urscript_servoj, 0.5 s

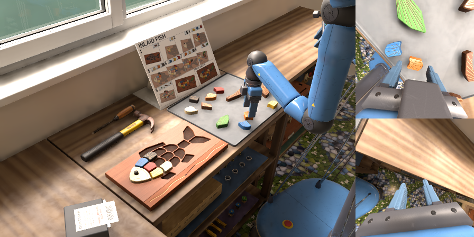R joints 12 -3 140 0 -108 120, 442 -292 200, 47 -10 -88, 64 -65 42, 42. L joints -2 -10 122 0 -112 64, 363 203 48, 0 0 -100, 88 -48 0, 65. Torso joints 609. Base. Camera -441 1143 876, 66 -47 -59, -58 -82 1
servoj([0.2121, -0.0511, 2.4419, 0.0054, -1.8854, 2.0960]) # right
rq_move(142) # right
servoj([-0.0425, -0.1718, 2.1210, 0.0035, -1.9478, 1.1115]) # left
rq_move(79) # left
set_torso([0.609])
set_base([0.000, 0.000, 0.0000])

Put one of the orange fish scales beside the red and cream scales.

servoj([-0.0622, -0.1723, 2.0847, -0.0078, -1.9148, 1.0372]) # left
set_base([0.000, 0.000, -0.0002])
